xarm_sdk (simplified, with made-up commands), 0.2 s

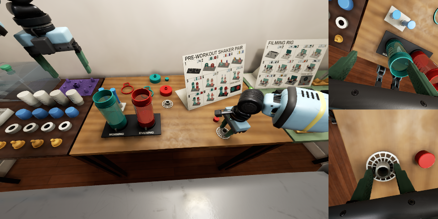R 425 -325 27, 0 -1 -100, 99 10 0, 41. L 541 302 305, 0 0 -100, 21 -98 0, 98. Base. Camera 176 -4 518, 63 -4 -77, -6 -100 0
right.set_servo_cartesian([425.5, -325.2, 27.3, -179.8, 0.3, 95.7])
right.set_gripper_position(314)
left.set_servo_cartesian([540.9, 301.9, 305.3, 179.9, 0.1, 12.0])
left.set_gripper_position(755)
base.move(0.0, 0.0, 0.0)

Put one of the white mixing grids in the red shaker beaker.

right.set_servo_cartesian([424.4, -325.3, 21.3, -179.9, 0.3, 95.8])
right.set_gripper_position(284)
left.set_servo_cartesian([540.9, 302.0, 305.3, 179.8, 0.1, 11.9])
base.move(0.0, 0.1, 0.0)
